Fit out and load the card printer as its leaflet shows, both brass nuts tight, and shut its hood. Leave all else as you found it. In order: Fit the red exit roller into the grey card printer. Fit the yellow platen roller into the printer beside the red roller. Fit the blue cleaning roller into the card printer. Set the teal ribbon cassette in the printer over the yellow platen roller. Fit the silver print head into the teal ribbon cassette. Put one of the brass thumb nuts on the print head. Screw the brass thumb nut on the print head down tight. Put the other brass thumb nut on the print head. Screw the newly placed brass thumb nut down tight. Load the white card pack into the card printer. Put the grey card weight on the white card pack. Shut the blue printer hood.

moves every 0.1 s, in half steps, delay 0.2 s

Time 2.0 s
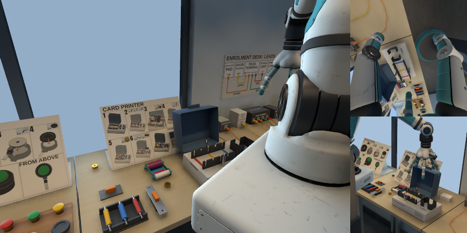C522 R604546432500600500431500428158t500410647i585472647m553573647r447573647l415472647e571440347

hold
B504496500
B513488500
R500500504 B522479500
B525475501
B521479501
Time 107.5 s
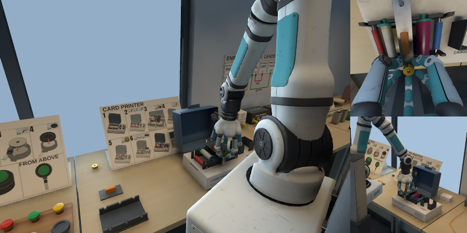C522 R552607421500600500585500448033t500475646i524492646m514520647r486519647l477493647e560464359

Rt500504500i495502500m497496500r504495499l506502499
Rt500504500i495501500m497496500r504496500l501500499
Rt500503498i495501497m497495497r503496497l506502497
Rt500512493i483505489m489485488r511485488l519506488
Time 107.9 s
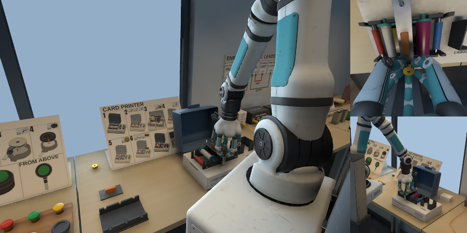C522 R552607421500600500585500448023t500479647i521494647m511516647r489514647l482494647e560464359

Rt500517490i476507484m485480483r515480483l525508483
R500498500500508500500i478507486m486481485r514481485l524508484
R500498500500524500500m487482486r513482486
R500498500500536500500r512481486l523508485
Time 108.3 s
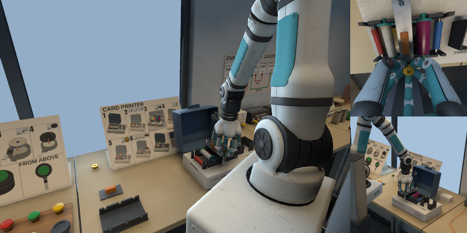C522 R552607421500600500585500448019t500481646i519494646m510514646r491513646l484495646e560464359

R502496501500536500500t500518489i475508483m484480483r513478483l526508482
R502496501500532500500t500520488i473510481m480479480r514476480l528506480
R502498501500526500500t500522486i470513478m477477477r515474478l531505478
R502496501501518498500i471514478m476478477l531504478
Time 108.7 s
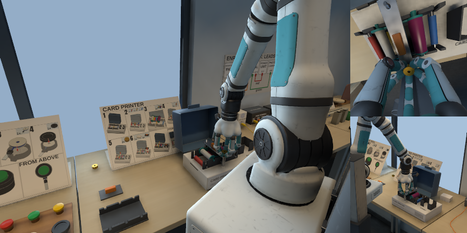C522 R552607421500600500572500431019t500481646i518492646m513512646r492513646l484497646e560464359

Rr514473478l531502478
Ri473515479m475480478l532501478
hold
Ri473516479r513472478l533499478
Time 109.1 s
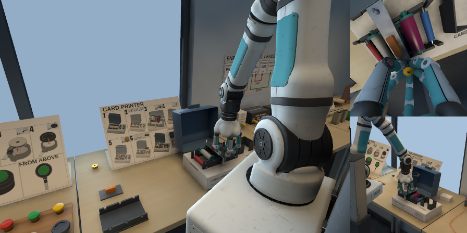C522 R552607421501600500563500422019t500481646i517491645m513511646r493514645l484498646e560464359

Ri473517478m474480477
hold
R503494499i474518479r512472478l533498477
Rm481477479r512471478
Ri474519478m485476480
R502494501
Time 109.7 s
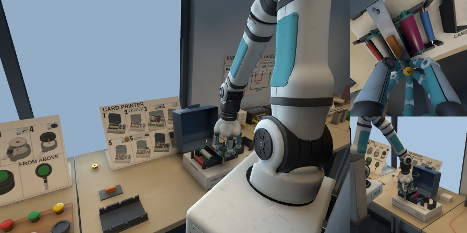C522 R552607421501600500563500423018t500481646i517492646m506515645r492513645l484497646e560464359

hold
R502494501500504500500i474519478m485475480r512472478l533497477
R502494501500510500500
R502494501502516501500i474520478m486474480r511472478
R502494501502518501500
R502494501500518500500
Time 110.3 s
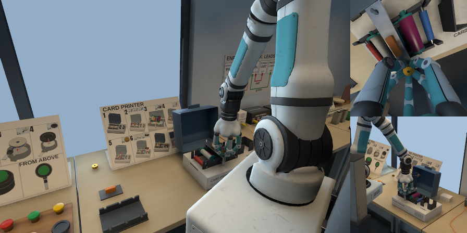C522 R552607421500600500560499420018t500481646i518492646m507515645r492512645l484497646e560464359

Rt500523485i474522477m485474479r511472478l533496477
R503494502500506500500
hold
hold
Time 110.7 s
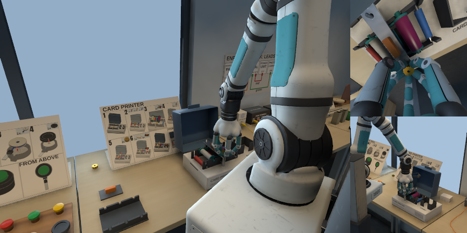C522 R552607421500600500554500416018t500481646i518492646m508514646r491512645l484496646e560464359

R503494502500512500500i474523477m485474479r510472479l534495477
R503494502500518500500
R503494502502514501500
hold
hold
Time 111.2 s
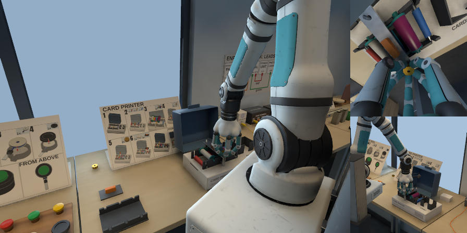C522 R552607421500600499549499413018t500481646i518492646m508514646r491512645l484496646e560464359

R503496502500504500500t500518489i477517482m489479485r511480485l527500482
Rt500506497i492506496m496492496r503492496l510499496
Rt500499500i500501500m500501500r499500500l500499500
Ri501501500r499500500l500499500
Rm500500499r499500499l500499499
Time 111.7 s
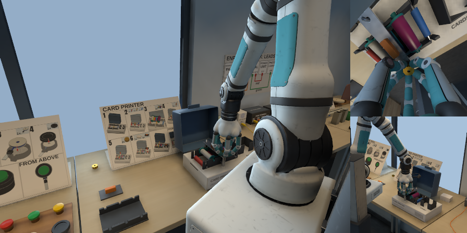C522 R552607421500600500547500412019t500480646i518491646m509514646r491512645l484497646e560464359

Rt500500499i501501499m501500499l501498499
Rt500497500i503499500m502502500r498501499l499498499
Rt500493500i507498500m506507500r495507500l493495499
Rt500493500i506499500r493509500l491494499
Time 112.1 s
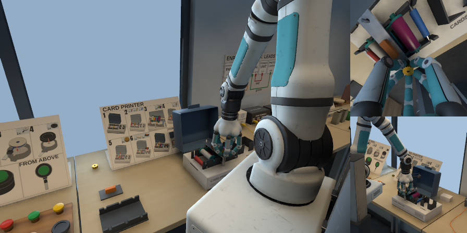C522 R552607421500600500546500411023t500478646i520491646m510516646r489515646l481496647e560464359

R501498498t500496501m505505501r495507501l493496500
Rt500500501i502501501r498503501l497499501
hold
hold
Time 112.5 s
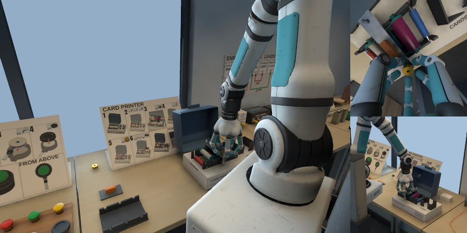C522 R552607421500600500546500411040t500471647i526490646m516522646r483523646l473491646e560464358

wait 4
R500502500
hold
hold
hold
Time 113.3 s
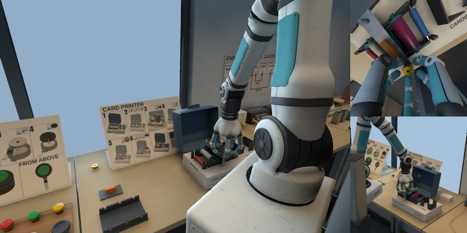C522 R552607421500600500546500411040t500473647i527491647m516523647r483523646l473491647e560464359

R491476499500492500500t500501500i499501500m500499500r501499500l502500500
R474456501499482502500
R436464501500458504500
R402488504500434507500
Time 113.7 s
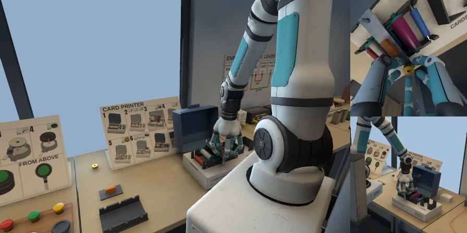C522 R551605421500600500548500412039t500473647i526491647m516523647r484522646l473491647e560464357

R382504506500420507500
R377512507502418508500
R377516507504420509500
R378516505504420509500
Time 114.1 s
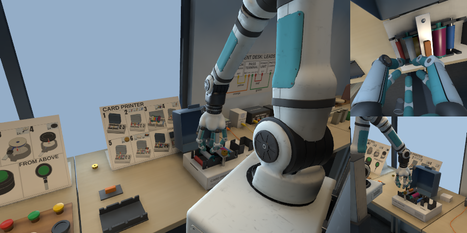C522 R533601422497600499580502440038t500474647i526492647m516522647r484522646l475491647e557464357

R377516503504420509500
R377518503505422508500
R377518503506422506500
R377516503509422505500
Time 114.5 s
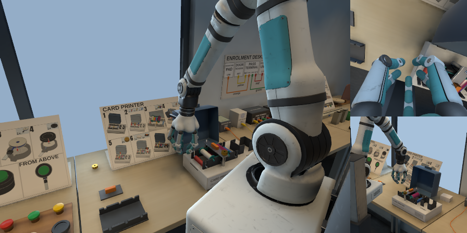C522 R506605423493600499600507495038t500474647i526492647m516522647r484522646l475491647e547467365

R377516498509420505500
R378516497508416502500
R378516497509414501500
R377516498509412501500
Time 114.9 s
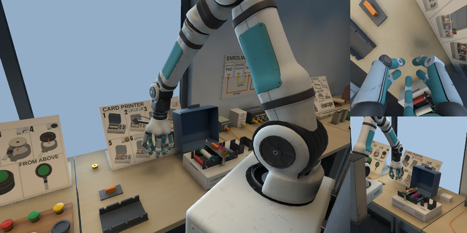C522 R480608423491600499586508551038t500474647i526492647m516522647r484522646l475491647e534473372

R377520498510412499500
R379522499510412499500
R381524500507412497500
R383526504505410496500
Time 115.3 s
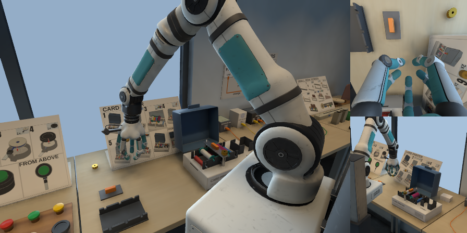C522 R453612423493600500537503593038t500474647i526492647m516522647r484522646l475491647e518482376

R387528509505410496500
R392528512505412496500
R403526518505412496500
R416524524502410497500
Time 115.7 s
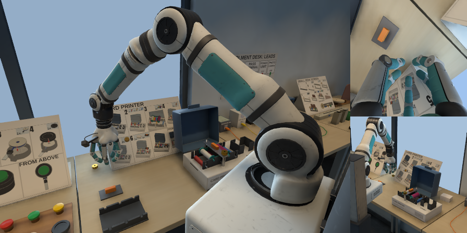C522 R427618424497600501472499596038t500474647i526492647m516522647r484522646l475491647e502498379

R440520538501410498500
R466518549501414498500
R494520552500430500500
R513522548497450501500
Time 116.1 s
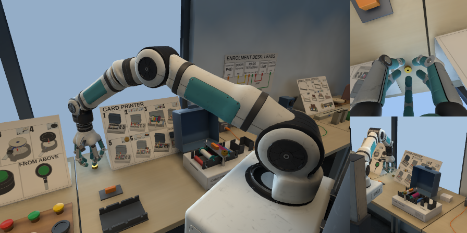C522 R409624429500600501419500558038t500474647i526492647m516522647r484522646l475491647e490519383

R515514530499472502500
hold
hold
hold
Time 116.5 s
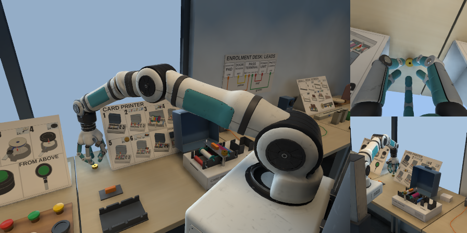C522 R409628439500600500403501523038t500474647i526492647m516522647r484522646l475491647e490529388

hold
hold
R504498500
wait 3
R502510497
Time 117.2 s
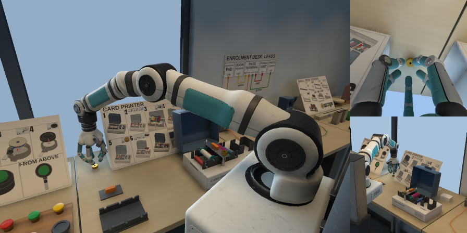C522 R409628439500600500403500523038t500474647i526492647m516522647r484522646l475491647e490529388

R500526493
R500534493
R499530497
R503524499
R503518499t500503500i497501500m499499500r501499500l502501500
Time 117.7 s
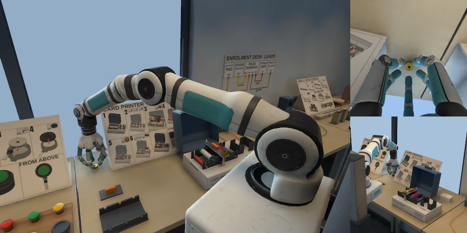C522 R409633438500600500403500523038t500474647i526492647m516522647r484522646l475491647e489532387

Rt500506500i494502500m497496500r503496500l505502500
hold
Rt500506500i494502500m497496500r503496500l505502500
Rt500506500i494502500m497496500r503496500l505502500
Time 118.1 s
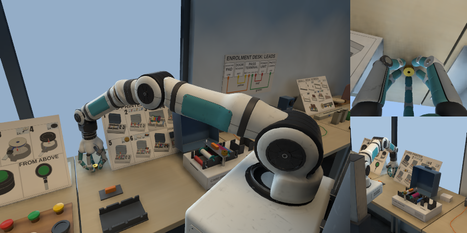C522 R409638438500600500403500523034t500476647i523493647m515521647r485521647l476492647e489535388

Rt500506500i494502500m497496500r503496500l505502500
Rt500501499i496501499m497496500r500499500l506502500
Rt500504498i494501497m497497498r503496498l504501498
Rt500508495i489503493m494492494r506491494l510503494
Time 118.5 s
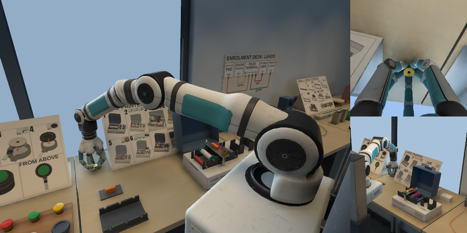C522 R409637438500600500403500523024t500482648i518495648m512517647r488517647l482494647e489534388

Rt500512494i484505491m491488491r510487492l515505491
Rt500512493i484505490m491487491r510487491l516505490
Rt500512494i484505491
hold
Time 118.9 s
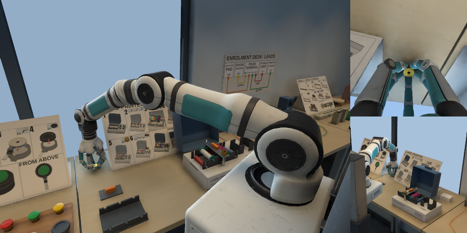C522 R409638438500600500403500523021t500483647i516495647m511515646r488516647l483495647e489535388

Rm490488492l515503491
Rt500511494i485505491
R503494499500498500500
R505470496498488499500
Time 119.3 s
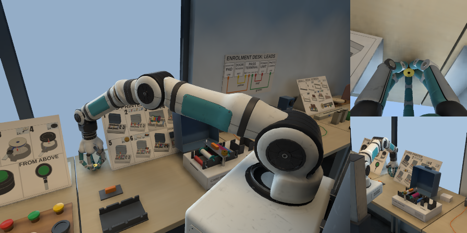C522 R409638438500600500403500523021t500484647i516495647m512515646r488516646l483495646e489534388

R508446491498474499500
R514442480501446498500
R525456471500420496500
R537466466499408495500
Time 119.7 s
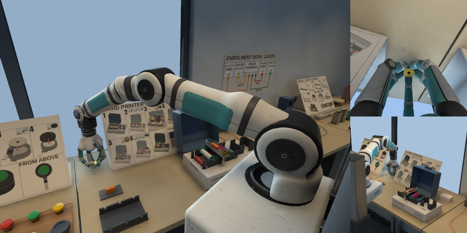C522 R409632437501600500401501513021t500484647i516495647m511515646r488516646l483495646e489530387

R550468467499408495500
R575466473500420496500
R597466479499436497500
R617466489498456499500
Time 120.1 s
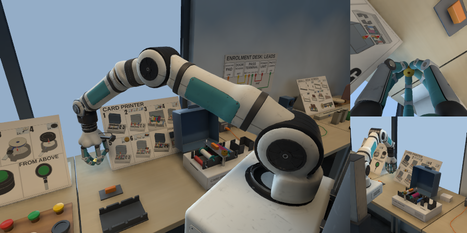C522 R416625430504600501412504452021t500484647i516495647m511515646r488516646l483495646e493515383

R626466497500476500500
R630466501499488502500
R630468501499494502500
R630470501499494502500
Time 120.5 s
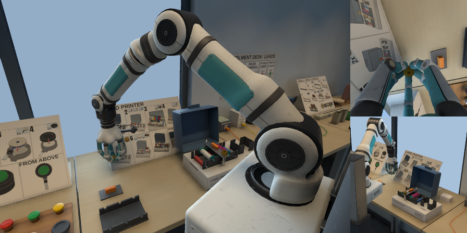C522 R439618427503600503434504425021t500484647i516495647m511515646r488516646l483495646e506494380

R628470500500490500500
R628470500500484500500
R630470501500480500500
R631470504500478500500
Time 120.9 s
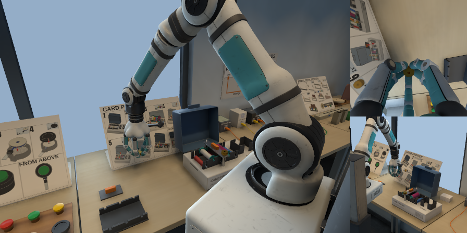C522 R467611427501600503439503421021t500484647i516495647m511515646r488516646l483495646e523480376

R630472506501474498500
R628474512501472498500
R629474519499470497500
R625476533498468499500m489489492r510487491
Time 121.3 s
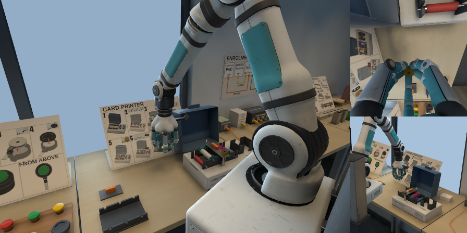C522 R494606428500600503453503412021t500484647i516495647m511515646r488516646l483495646e539470370

R621478547498466499500
R613484561497468498500
R600488570498470496500
R576502564498476496500
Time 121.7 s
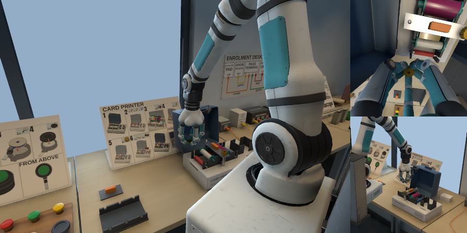C522 R521601434499600502475502403021t500484647i516495647m511516646r488516646l483495646e551467367

R551512547499482497500
R526514527499490497500
R510504511
Ri485504492m491488492r512488491
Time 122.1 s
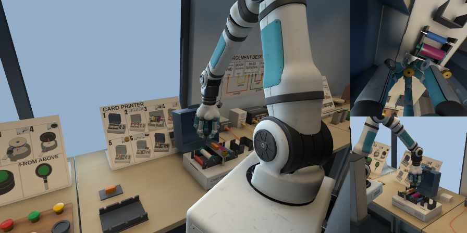C522 R537601447499600500493500400021t500484647i516495647m511516646r488516646l483494646e555469374

R501498498
hold
hold
hold
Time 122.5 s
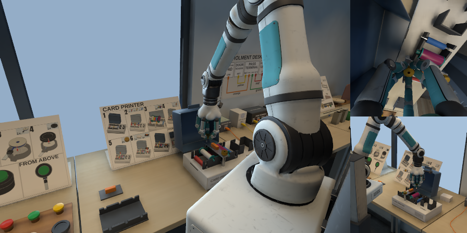C522 R539602448500600500494500400021t500484647i516495647m511515646r488516646l483495646e555469376

R498498499
hold
hold
hold
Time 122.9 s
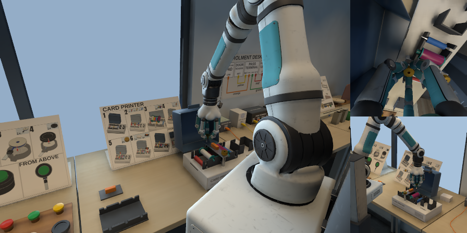C522 R538602448500600500494500400021t500484647i516495647m511515646r489516646l483495646e555470376

R502502501
R501506503499500502500
R499510502
R500512500
R501514498502500501500
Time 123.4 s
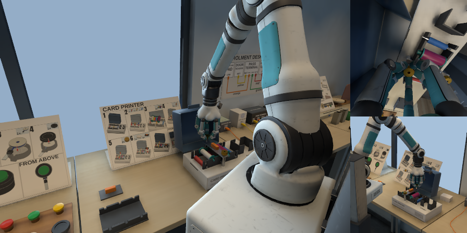C522 R538603449500600500494500400021t500484647i516495647m511515646r489516646l483495646e554470377

R502514497
hold
R501502498
Ri485506492m489489492r510487491l516503492
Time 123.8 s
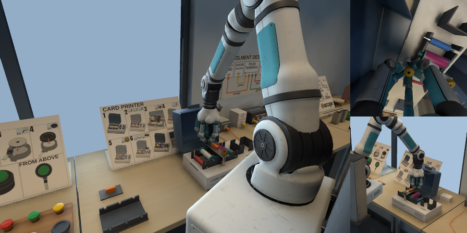C522 R538606449499600500494500400021t500484647i516495647m511515646r489516646l483495646e554471378

hold
R501500498500506500500
R502498497500542500500
R500498496500582500500
R500498496498602499500
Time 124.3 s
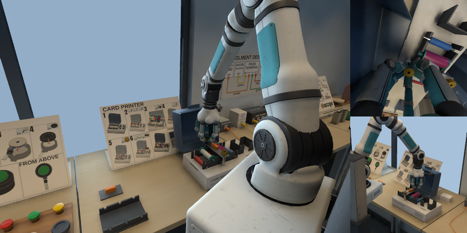C522 R538606449500600500489500401021t500484647i516495647m511515646r488516646l483495646e554471379

R500498496498606499500
R500498496500606500500
R499498497500606500500
R499498497500606500500
